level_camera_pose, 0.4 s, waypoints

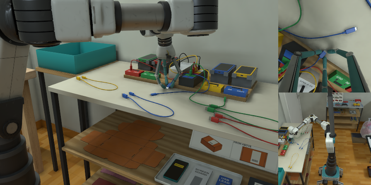R 133 385 1086, 11 98 18, -90 2 44, 23, tips 0 -19 200, 16 9 199, -14 9 198. Base. Camera 403, 0 36 93, 100 0 0
R533596522511598518410502544023t500500500i500500500m500500500 B500500500

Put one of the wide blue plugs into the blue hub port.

R533597521511598517411502545002t500508500i494497500m503498502
